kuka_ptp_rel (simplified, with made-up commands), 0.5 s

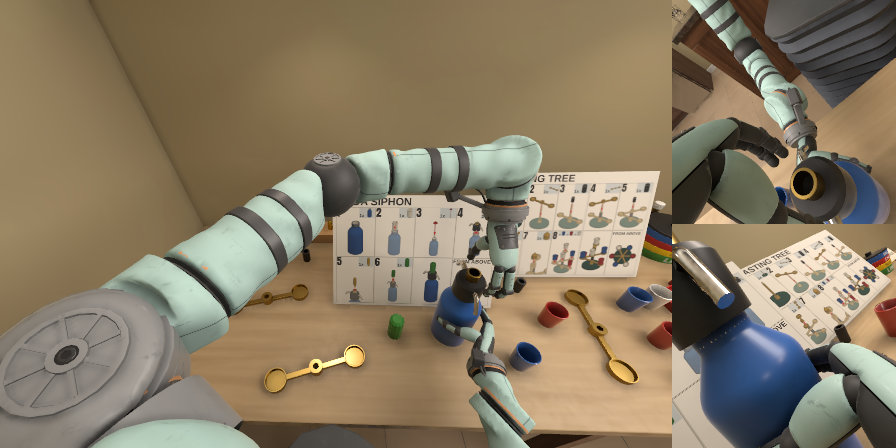R joints 11 7 -32 93 -19 -22 122, 497 15 92, 44 86 -24, 89 -46 -1, 76, tips 14 -4 104, 19 84 104, 5 85 105. L joints 90 25 -71 61 148 -108 -52, 495 7 242, 15 13 -98, 75 64 20, 64, tips 14 -2 105, 18 -78 105, 3 -79 105. Torso joints 308. Base. Head 34 38. Camera 97 49 645, 60 44 -66, 56 -83 -4

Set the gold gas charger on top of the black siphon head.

R: PTP_REL {A1 0.00, A2 -0.07, A3 0.03, A4 -0.18, A5 -0.11, A6 0.13, A7 0.00}
R: GRIP(61.3)
L: PTP_REL {A1 1.07, A2 5.06, A3 -0.71, A4 2.55, A5 0.88, A6 6.82, A7 25.14}
L: GRIP(70.9)
L: SET_thumb({thumb_x -0.4, thumb_y 4.4, thumb_z -0.7})
L: SET_index({index_x 0.0, index_y -1.9, index_z 0.2})
L: SET_middle({middle_x 0.0, middle_y -1.1, middle_z 0.0})
